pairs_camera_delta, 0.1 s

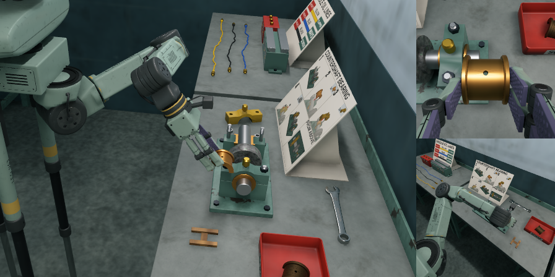R 13 39 1056, 57 72 40, -8 54 -84, 52. Base. Camera 1651, 6 -84 -55

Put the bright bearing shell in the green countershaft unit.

position x=+21 y=-41 z=+43 rotation rx=+0.3 ry=-0.1 rz=-0.3 grip=-10 | base forward=+0 left=+0 turn_left=+0.0
